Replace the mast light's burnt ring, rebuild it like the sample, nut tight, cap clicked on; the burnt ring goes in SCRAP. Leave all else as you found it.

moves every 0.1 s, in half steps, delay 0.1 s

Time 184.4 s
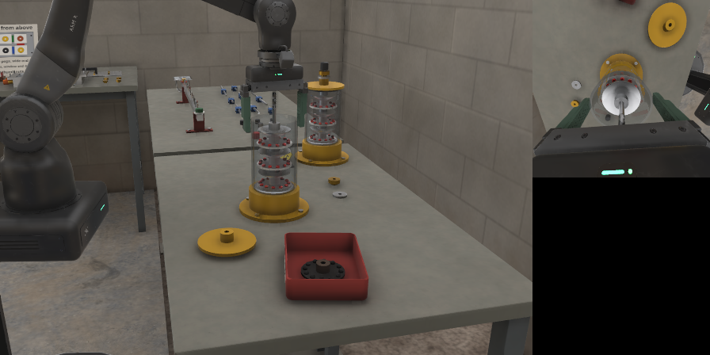C520 R503572530500600500406500466110e423468533

hold
R498486499
R497464498
R496442499
R497430501
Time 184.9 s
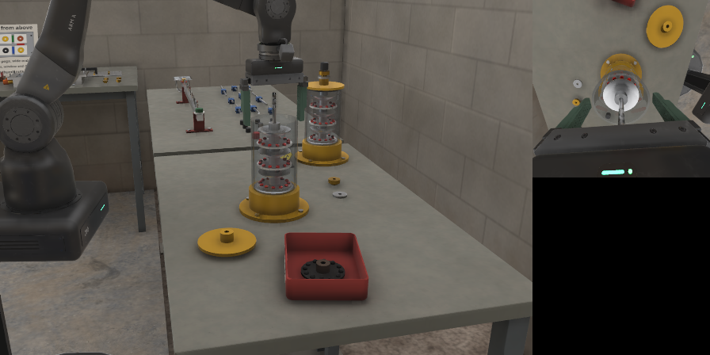C520 R503567530500600500406500466110e421467532

R500426500
R498426499
R494436491500500500460
R485452476500500500460
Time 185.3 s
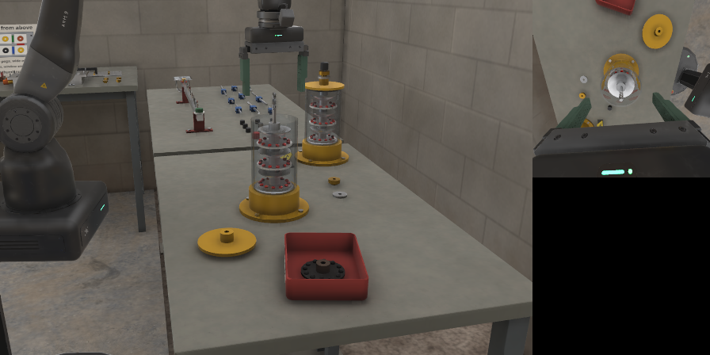C520 R503551530500600500406500466110e415464531

R474468452500500500460
R463480428
R456498414500500500460
R453514410500500500472
